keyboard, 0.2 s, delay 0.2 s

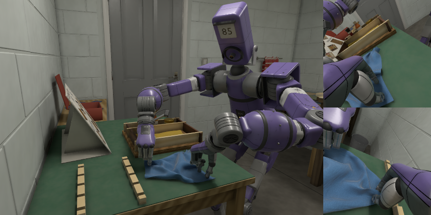R -43 369 671, 0 100 -1, 0 -1 -100, 0, tips 15 41 123, 17 54 124, 7 45 63, -10 43 56. L 149 380 623, 0 100 0, 47 0 -88, 12, tips 15 -29 124, 15 -69 126, 7 -43 74, -10 -40 66. Base. Camera 395, 0 23 97, 100 -1 0

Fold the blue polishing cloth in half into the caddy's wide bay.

L> a1 s12 e5 x2 index 0 1 -1
